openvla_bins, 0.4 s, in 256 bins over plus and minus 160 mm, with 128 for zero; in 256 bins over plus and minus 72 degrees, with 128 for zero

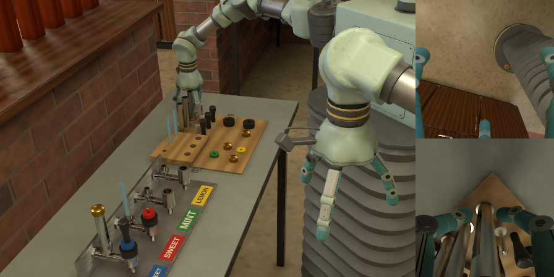R -58 -110 1774, 6 86 51, 100 -2 -10, 36, tips 0 -26 147, 22 13 147, -22 13 147. L 210 99 781, 7 86 51, -50 -41 76, 142, tips 0 82 147, 71 -41 147, -71 -41 147. Base. Camera 849, -6 -86 -51

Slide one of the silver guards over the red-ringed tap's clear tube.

128 128 128 128 128 128 45 128 133 128 124 125 128 132 126 128 128 128 128 128 128 128 255 128 128 128 128 128 128 128 128 128 128 128 128
